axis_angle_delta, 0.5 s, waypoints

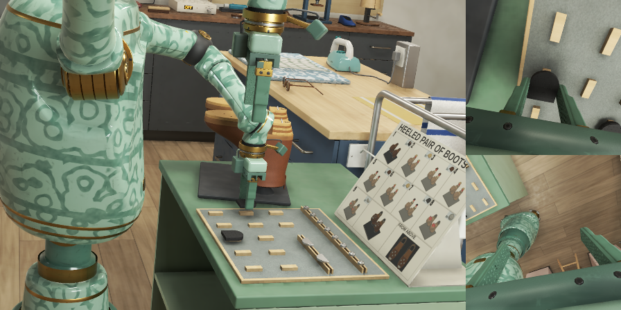R 319 -352 432, 0 0 -100, 0 -100 0, 110. L 408 270 47, 0 1 -100, 20 -98 -1, 42. Base. Camera 160 -1557 702, 11 95 -28, 99 -8 10

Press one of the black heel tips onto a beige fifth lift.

right position: 0.0 0.0 0.0
left position: 4.0 2.7 14.9; rotation: -0.05 0.04 -1.00 4.1; gripper: 3.2
base: 0.0 0.0 0.0
